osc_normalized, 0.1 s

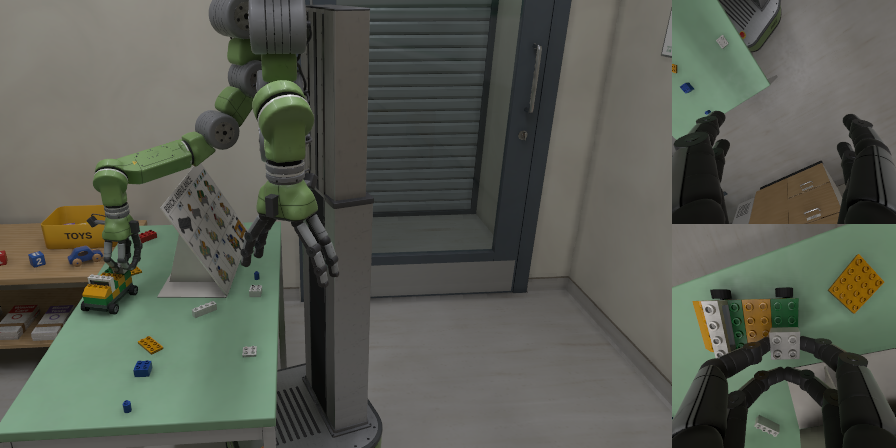R 444 -99 812, 0 -2 -100, -54 -84 2, 24, tips 18 -19 145, 18 22 146, -18 5 141, -18 -5 141. L 178 556 1081, 0 0 -100, -65 76 0, 126, tips 18 74 147, 18 -74 147, -18 -74 147, -18 74 147. Base. Camera 405 1348 1507, -34 -85 -40, -93 37 0

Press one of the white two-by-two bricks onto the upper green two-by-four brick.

[0.000, -0.004, -0.016, -0.004, 0.003, -0.001, 0.85, 0.000, 0.000, 0.000, 0.000, 0.000, 0.000, 0.000, 0.000, 0.000, 0.000, 0.000, 0.000, 0.000, 0.000, 0.000, 0.000, 0.000, 0.000, -1.00, 0.000, 0.000, 0.000, 0.000, 0.000, 0.000, 0.000, 0.000, 0.000, 0.000, 0.000, 0.000, 0.000, 0.000, 0.000]
